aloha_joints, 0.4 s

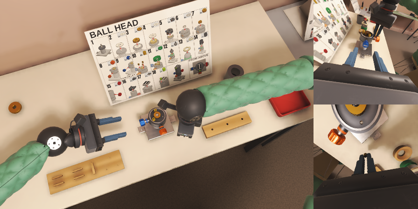R joints 100 41 -93 132 97 -87 26, 536 -66 54, 0 0 -100, 90 -43 0, 9. L joints 96 73 -101 132 145 -30 117, 577 147 108, 8 -94 -34, -100 -8 0, 45. Torso joints 463. Camera 295 99 950, 36 -10 -93, -26 -97 0
[1.678, 1.269, -1.758, 2.299, 2.534, -0.517, 2.039, 0.41, 1.746, 0.710, -1.632, 2.301, 1.701, -1.518, 0.454, 0.08, 0.463]

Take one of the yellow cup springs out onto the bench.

[1.678, 1.269, -1.758, 2.299, 2.534, -0.517, 2.040, 0.41, 1.714, 0.713, -1.673, 2.313, 1.641, -1.488, 0.461, 0.07, 0.463]
